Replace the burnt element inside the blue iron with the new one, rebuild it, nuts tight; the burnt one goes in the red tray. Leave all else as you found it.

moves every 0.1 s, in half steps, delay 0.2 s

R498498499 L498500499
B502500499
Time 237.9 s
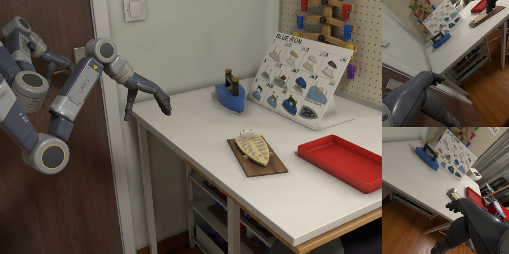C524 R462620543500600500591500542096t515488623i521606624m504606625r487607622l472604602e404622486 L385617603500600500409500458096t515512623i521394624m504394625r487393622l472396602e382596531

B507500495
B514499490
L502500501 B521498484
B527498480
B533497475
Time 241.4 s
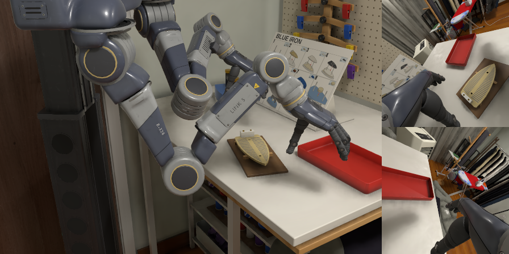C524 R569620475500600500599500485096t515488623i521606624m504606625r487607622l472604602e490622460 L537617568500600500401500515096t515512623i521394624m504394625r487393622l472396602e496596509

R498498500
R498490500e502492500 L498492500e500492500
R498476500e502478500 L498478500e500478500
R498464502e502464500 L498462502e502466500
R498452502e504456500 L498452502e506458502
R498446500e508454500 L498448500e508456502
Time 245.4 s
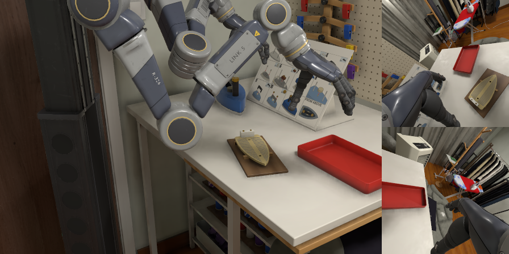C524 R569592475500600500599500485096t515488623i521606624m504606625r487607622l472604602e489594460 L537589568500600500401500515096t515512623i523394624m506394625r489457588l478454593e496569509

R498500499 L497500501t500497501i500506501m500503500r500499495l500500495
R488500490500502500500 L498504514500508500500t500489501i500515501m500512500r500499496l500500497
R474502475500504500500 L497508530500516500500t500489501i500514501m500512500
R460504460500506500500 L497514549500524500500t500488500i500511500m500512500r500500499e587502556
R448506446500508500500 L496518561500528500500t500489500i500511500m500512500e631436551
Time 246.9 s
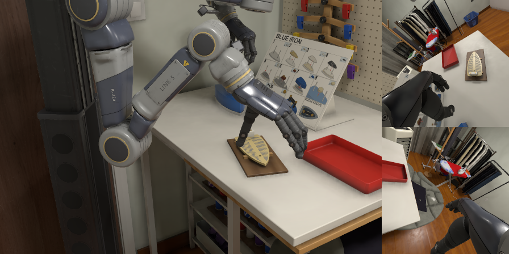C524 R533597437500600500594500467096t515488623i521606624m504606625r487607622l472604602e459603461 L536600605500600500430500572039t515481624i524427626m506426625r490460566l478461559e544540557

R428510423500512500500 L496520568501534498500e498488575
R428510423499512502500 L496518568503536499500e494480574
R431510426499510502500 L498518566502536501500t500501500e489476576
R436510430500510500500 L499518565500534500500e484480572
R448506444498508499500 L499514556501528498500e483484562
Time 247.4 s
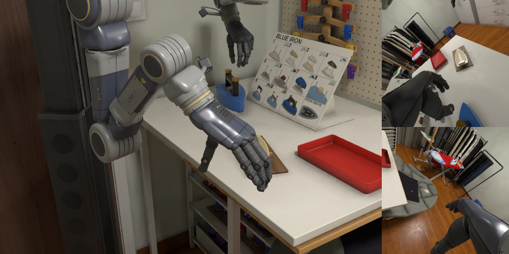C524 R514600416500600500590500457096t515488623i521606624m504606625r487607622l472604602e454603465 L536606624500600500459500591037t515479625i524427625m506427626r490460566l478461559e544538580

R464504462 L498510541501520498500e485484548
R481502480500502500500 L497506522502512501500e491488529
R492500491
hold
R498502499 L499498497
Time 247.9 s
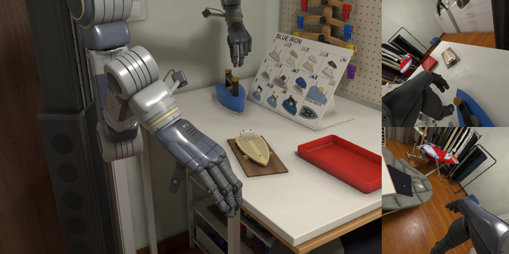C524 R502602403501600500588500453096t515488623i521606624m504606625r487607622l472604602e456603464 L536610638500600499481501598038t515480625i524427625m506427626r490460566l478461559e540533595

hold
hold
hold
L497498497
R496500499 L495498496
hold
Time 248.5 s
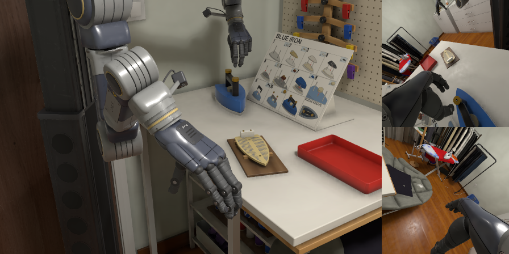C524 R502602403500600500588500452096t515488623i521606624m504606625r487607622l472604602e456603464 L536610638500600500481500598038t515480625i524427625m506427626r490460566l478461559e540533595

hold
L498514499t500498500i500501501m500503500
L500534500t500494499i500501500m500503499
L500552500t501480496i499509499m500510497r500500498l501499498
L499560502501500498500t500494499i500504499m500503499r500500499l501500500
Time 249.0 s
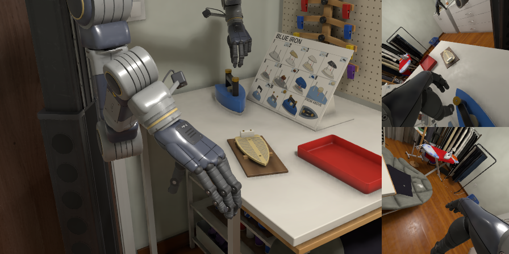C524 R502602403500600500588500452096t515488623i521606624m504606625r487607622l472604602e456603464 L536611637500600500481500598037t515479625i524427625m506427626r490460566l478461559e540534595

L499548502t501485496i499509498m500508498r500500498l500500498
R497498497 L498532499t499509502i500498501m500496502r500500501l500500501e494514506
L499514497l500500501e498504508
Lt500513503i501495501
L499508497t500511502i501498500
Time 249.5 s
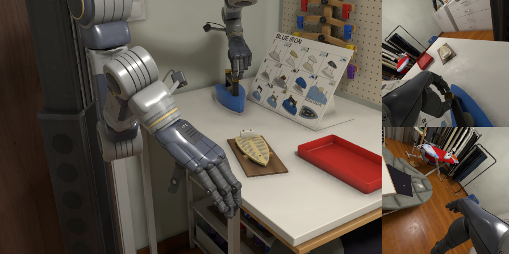C524 R502602403500600500588500452096t515488623i521606624m504606625r487607622l472604602e456602464 L536623638500600500481500598015t515466622i523435624m506435624r490460565l479461558e537541598

Lt500504501
Lt500494500i500505500m500505500
R496500499 Lm500506500
L496496499500498500500t500492499i500505500m500506499
L496498501500496500500t500494500i500505500m500506500
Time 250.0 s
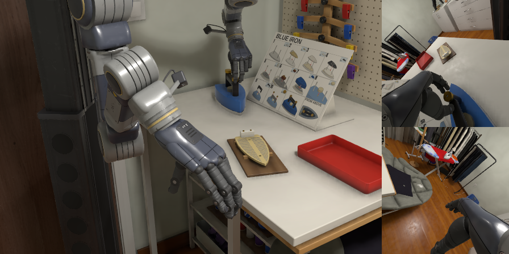C524 R502602403500600500588500452096t515488623i521606624m504606625r487607622l472604602e456603463 L536625638500600500481500598032t515478625i524431625m506431626r490460566l479461559e537541598

L497500501500494500500t500499500i500505500m500506500
L498500499500490500500t501497499i499502499m500502499
L497500501500478500500t502489497i499505498m500505497r500500498l500500498
L497500501500446500500t503480493i498508497m500508495r500500497
L497498501500414500500t503478493i498510497m500510495l501500497e504470501
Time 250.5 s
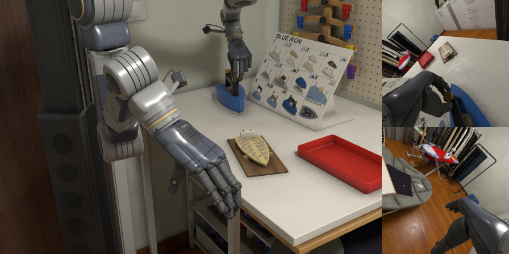C524 R502602402500600500588500452096t515488623i521606624m504606625r487607622l472604602e456603463 L536625638500600500477500597021t514473625i524437626m506437627r490460566l479461559e537541598

L498498499501400498500t502486496i499507498m500508497r500500497l501499497
L498498499501398498500r500500497e509460490
L500498500500398500500t501486496i499508498l501500498
L501498498500398500500t501483495i498509497m499509496r500500497l500500498
L501498498500398500500t502481494i498510497m499510496l500500498
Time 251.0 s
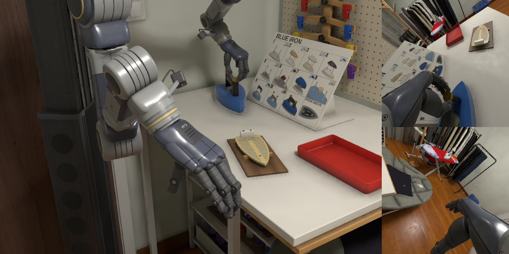C524 R501602403500600500588500452096t515488623i521606624m504606625r487607622l472604602e456602464 L536625638501600500415501553019t515470624i524436625m507436625r490460562l479460555e538534598

L500498500500400500500t502479493r500499497l500500498e522486429
L499498502502400501500r500499497l500499498e522476423
L502498501502398501500e513456433
L501498503502398501500e507444437
L501498503502398501500r499499499l500499499
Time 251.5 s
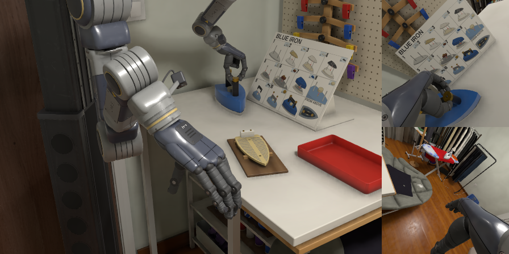C524 R502602403500600500588500452096t515488623i521606624m504606625r487607622l472604602e456602464 L536625638500600500409500459018t515471624i524437625m506438625r490459558l479460553e544526583

R497498501 L501498504502398501500e499456443
L501498504500398500500
L501498504500398500500t503479493r500498499
L501498504502398501500
L501498504502398501500
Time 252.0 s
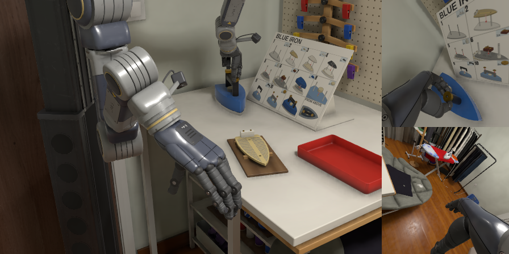C524 R502602402500600500588500452096t515488623i521606624m504606625r487607622l472604602e456603464 L536625638500600500484500401018t514471624i524437625m506438625r490458556l478458551e544514568

L499498504500406500500e504528493
L499500502499442502500
L499500502499480502500
L499498504
hold
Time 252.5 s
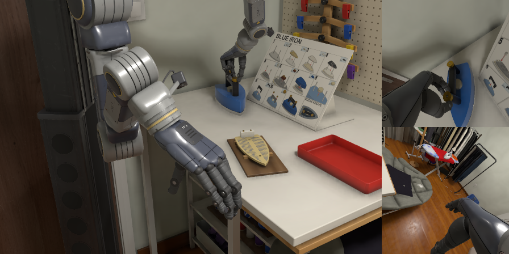C524 R502602403500600500588500452096t515488623i521606624m504606625r487607622l472604602e456603464 L536625637500600500563500423018t515471624i524437625m506438625r490457556l478458551e545517563

L499498504500502500500t502484495i499507498m500507497
L499498504500504500500t501495499i500502499m500502499
L499498504500506500500t500501500i500499500m500499500e500506492
L499498502500506500500t500502500i500498500m500498500e500510485
L499498502500510500500t500502500i500496500m500496500e500504487
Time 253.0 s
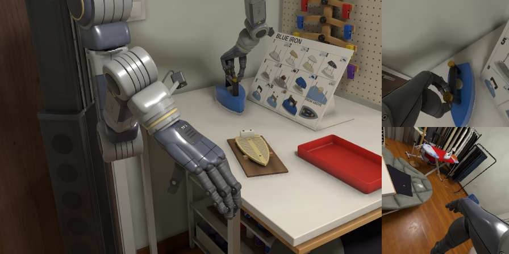C524 R502602402500600500588500452096t515488623i521606624m504606625r487607622l472604602e456603464 L536625637499600500564500423019t514472624i524437625m506437625r490457556l478458551e545517563

L498498499500520500500t500503500i500495500m500496500e499498489
L498498499501536498500
L497500501501562498500m500497500
L497500501500586500500t501500500r500501502l500501501
L497498501500598500500i500499500r500502506l501502505
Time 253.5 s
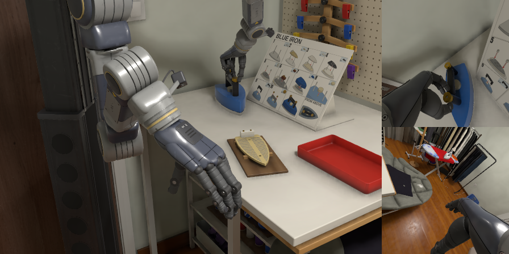C524 R502602403500600500588500452096t515488623i521606624m504606625r487607622l472604602e456603464 L536625638500600500549500413028t514476624i524432625m506433625r490457556l478458551e544517561

L499498502500600500500r500502504l500502504e497490558
L502500501501600498500r500502506e503528539
L499500497501600498500r500501505l500500502
L499500497498600499500
L498500499498600499500e496558560
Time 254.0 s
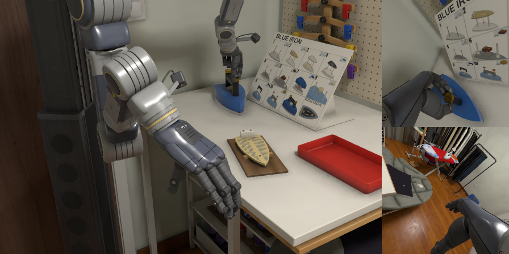C524 R501602403500600500588500452096t515488623i521606624m504606625r487607622l472604602e456603463 L536624638499600501462501408030t515476625i524431625m506431625r490459561l478461555e544514572

L497500501499600497500r500500501l500500502e494556559
L497500501501600498500r500500501e489552557
L497500501500600500500
L497500501500600500500l501500502e484548545
L498500499498600499500
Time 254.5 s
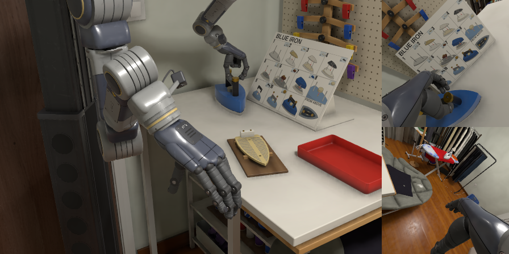C524 R502602403500600500588500452096t515488623i521606624m504606625r487607622l472604602e456602464 L536625638500600501402500478030t515476624i524431625m506431625r490460565l478461558e543529586

L497498501498600499500e481544534
L498498499500600500500e483538526
L498500499501600498500
L498500499500598500500e489534507
L498498499500590500500
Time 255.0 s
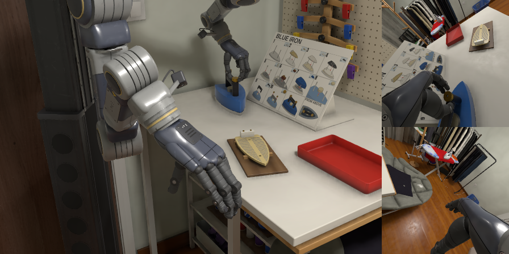C524 R502602403500600500588500452096t515488623i521606624m504606625r487607622l472604602e456602464 L536625638500600500427500568030t515476624i524431625m506431625r490460566l479461559e539541595

L499498497500556500500
L499498497500518500500
hold
hold
Lt500495500i500503500m500504500
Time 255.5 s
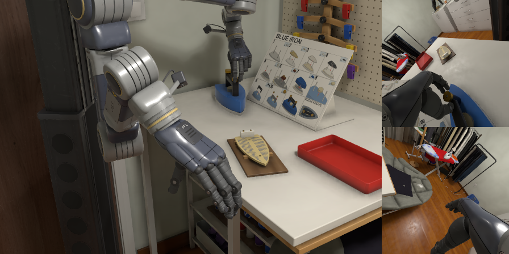C524 R502602403500600500588500452096t515488623i521606624m504606625r487607622l472604602e456603464 L536625638500600500482500598030t515476624i524431625m506431625r490460566l479461559e537547596

Li500504500m500505500
L499500497500496500500t500495500i500504500m500505500
L499500497500492500500t500495500i500504500m500502500
L498500499500488500500t499500500i500504500m500499500e501490503
L498500499501478498500t500499500i499500500m500501500
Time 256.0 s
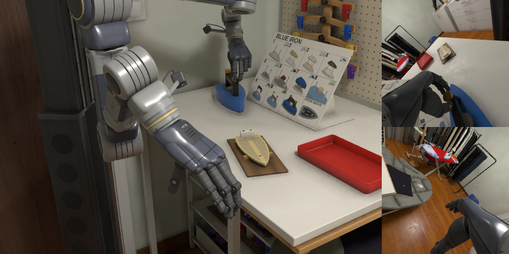C524 R502602403500600500588500452096t515488623i521606624m504606625r487607622l472604602e456603464 L536625638500600500481500598022t515472625i524434625m506434625r490460566l479461559e537547596

L499500497501446498500t501492498i499503499m500505498r500500499l500500499
L499498497500414500500t502484495i498506498m500508497r500500497l500500497e508474494
L498498499500400500500t502486496
L499498497500398500500t503485495r500500497e515458484
L499496497500398500500t503484495i499508498m500506498r500500497l501499498
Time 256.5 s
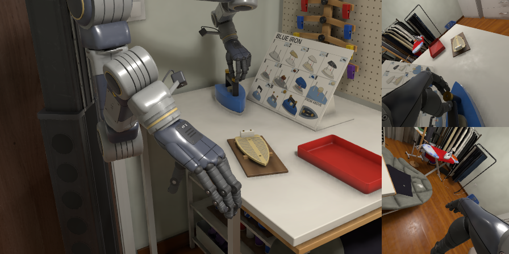C524 R502602403500600500588500452096t515488623i521606624m504606625r487607622l472604602e456603464 L536625638500600500442500582019t514470624i524436625m506437625r490460565l479460558e538543596

L499496497501398498500t503482494i499509497m499507497l501499498e516458469
L501498496501398498500t504480493i499510497m499508497r500500497l501499498e516454461
L501498498500398500500r500500497l500500498
L501496496500398500500l500500498e522468423
L501498496500398500500r500499497l500500498e518486401
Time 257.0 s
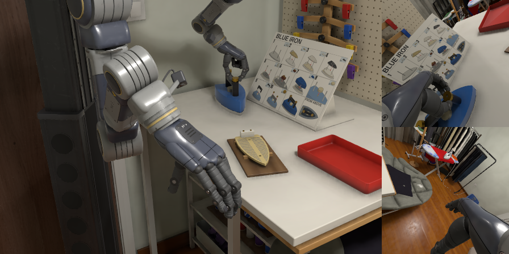C524 R502602403500600500588500452096t515488623i521606624m504606625r487607622l472604602e456603464 L536625638501600500400501497017t514470624i524436625m506438624r490460561l479460555e542532589

L503498499502398501500e509468411
Re497496501 L503496499502398501500l500499498e501440435
L502498501500398500500
L504498501500398500500r499499499
L504496501502398501500
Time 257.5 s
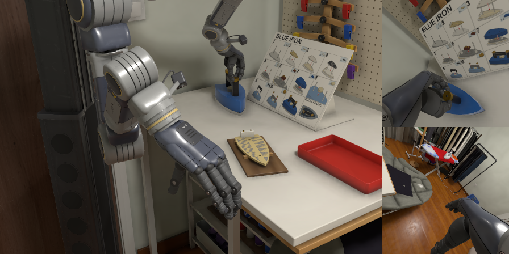C524 R502602402500600500588500452096t515488623i521606624m504606625r487607622l472604602e457603463 L535625637500600500447500415017t514469624i524436625m505438624r490459557l479459552e545522569

L503498503502398501500
L503498503500398500500r500498499e499494510
L501498504500404500500e503516503
L501498503499442502500
L501498503499482502500
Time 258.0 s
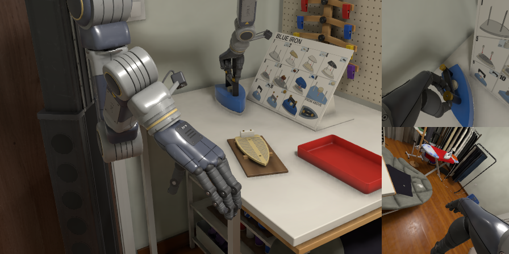C524 R502602402500600500588500452096t515488623i521606624m504606625r487607622l472604602e456603464 L536625637500600501542500409017t514469624i524436625m505438624r490458556l478458551e544513565

Lt504484495i498509497m500505498
Lt504487496i499507498m501504499
Lt503489497i499506498m500503499e501504498
Lt501496499i500502499m500501499e500504492
L501498504500504500500t499500500i500499500m499500500
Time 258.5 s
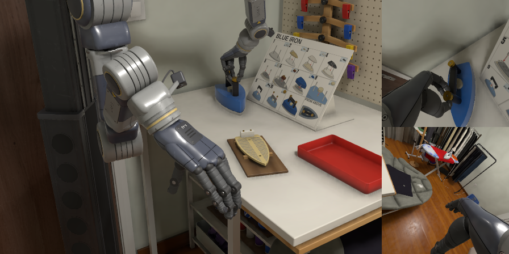C524 R501602402500600500588500452096t515488623i521606624m504606625r487607622l472604602e456603464 L536625637499600500564501423017t515469624i524436625m506438624r490457556l478458551e544515565

L499498502500508500500t500502500i500498500m500498500e500504492
L499498502501510498500t500502500i500497500m500497500e500504485
L499498502500520500500t500503500i500496500m500496500
L498498499500536500500i500498500
L498498499500562500500
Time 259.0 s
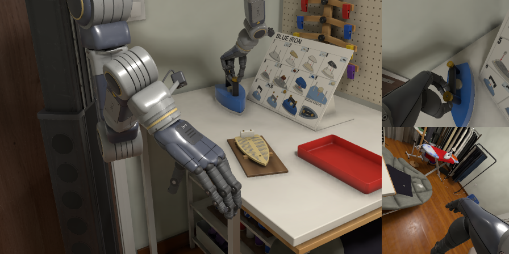C524 R502602403500600500588500452096t515488623i521606624m504606625r487607622l472604602e456603464 L536625637500600501560501420022t514472624i524434625m505436625r490457556l478458551e545517563

L497498501500588500500m500498500r500501502l500501502
L497498501500598500500t501501500m501498500r500502506l500502505
L497500501500600500500t501501500i500499500r500502504
L500500500501600498500e505528537
L499500497499600497500r500500502l501500503
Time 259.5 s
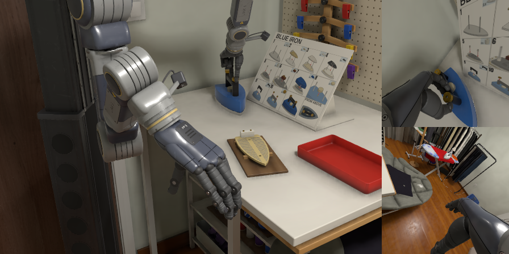C524 R502602402500600500588500452096t515488623i521606624m504606625r487607622l472604602e456603464 L536624638499600501499501400028t514475624i524432625m505432625r490458558l478460553e544513566

L497500497498600499500l501501502
L498500499498600499500r500500502l501501503e497556558
L497500501498600499500r500500502l500500502e492550565
L497500503501600498500r500500502
L497500503501600498500r500500502e485550554
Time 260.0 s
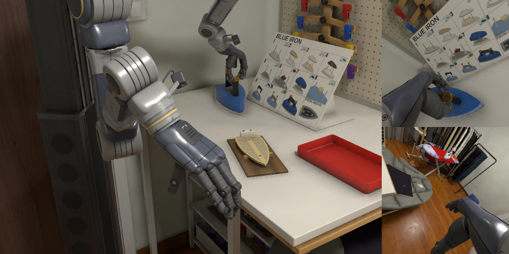C524 R502602403500600500588500452096t515488623i521606624m504606625r487607622l472604602e456602464 L536624637500600500417500444029t515475624i524431625m506431625r490459562l479461558e545524578

L497500501498600499500
L497498501498600499500r500501501e481546542
L498500499500600500500r500501501
L498500499500598500500e484536524
L496500499500598500500r500500501
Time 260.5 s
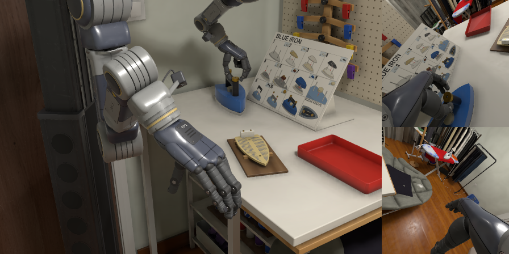C524 R502602403500600500588500452096t515488623i521606624m504606625r487607622l472604602e456603464 L536625638500600500407500536029t515475624i524431625m506431625r490459565l478461559e540538592

L498498499500600500500r500500501e488530511
L499498497500592500500
L498498499500556500500
hold
hold
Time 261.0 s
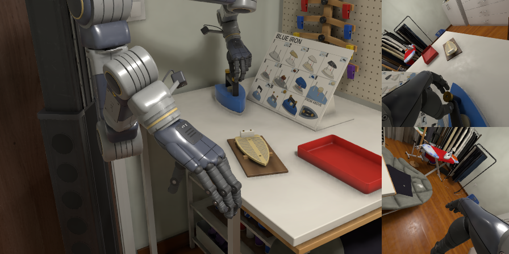C524 R502602403500600500588500452096t515488623i521606624m504606625r487607622l472604602e456603464 L536625638500600500474500597029t515475624i524431625m506431625r490460566l478461559e537547595

Lt500496500i500503500m500503500
L498498499501496498500i500504500m500504500
Lt500496500
L501500498500494500500t500496500i500504500m500504500
L501500498500488500500t500501500i500504500m500504500
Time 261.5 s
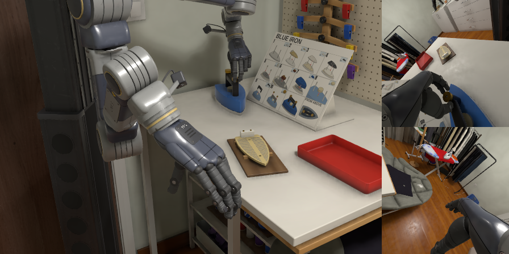C524 R502602403500600500588500452096t515488623i521606624m504606625r487607622l472604602e456603464 L536625638500600500481500598025t515473624i524433625m506433625r490460566l478461559e537548595

L498498499500478500500m500504500
L498498499500446500500t500499500i500499500m500501500e505482504
L498500499501414498500t501490498i499502499m500503498r500500499
L498500499501400498500t501482495i498507498m500507497r500500497l501500497e511468491
L496498499500398500500t502478493i498510497m499509496
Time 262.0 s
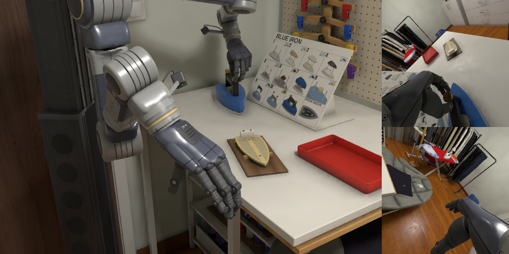C524 R502602403500600500588500452096t515488623i521606624m504606625r487607622l472604602e456603464 L536625637500600500459500591022t515473624i524436625m506436626r490460566l478461559e537546595

L499498497500398500500t504480493i498510497r500500497e516460476
L499498497500398500500t504480494i499511497m499509497r500500497l501499498
L499496497500398500500m500508497l501499498e519450458
L501498498500398500500r500500497l500500498e516448455
L501498496500400500500r500500497l500500498e518460428
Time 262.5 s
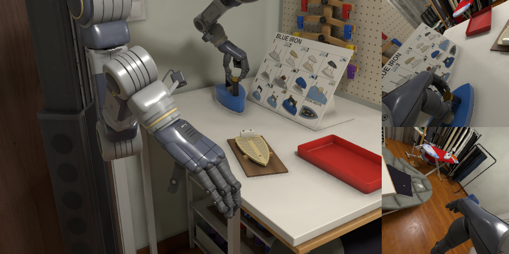C524 R501602403500600500588500452096t515488623i521606624m504606625r487607622l472604602e456602464 L536625638500600500401500516017t514470624i523436625m506438624r490460562l479461556e541536590

L499498496500400500500e516484400
L501498498502398501500t506479493r500499497l500499498
L503498499502398501500e502442434
L503498499502398501500
L502498501500398500500r499499499l500499499
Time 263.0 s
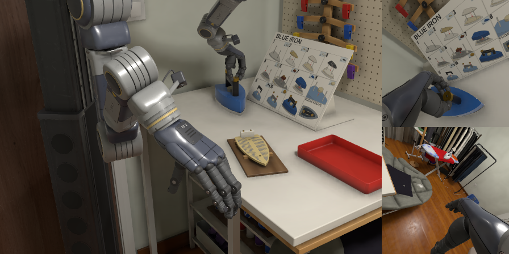C524 R502602403500600500588500452096t515488623i521606624m504606625r487607622l472604602e456603463 L536625638500600500432500427017t513470624i524437625m506438624r490460559l479460553e545526570

L504498501500400500500
L504498501500400500500
L503498503501398503500i497511496r500499499e499492510
L503498503499404502500e504520501
L503498503500442500500
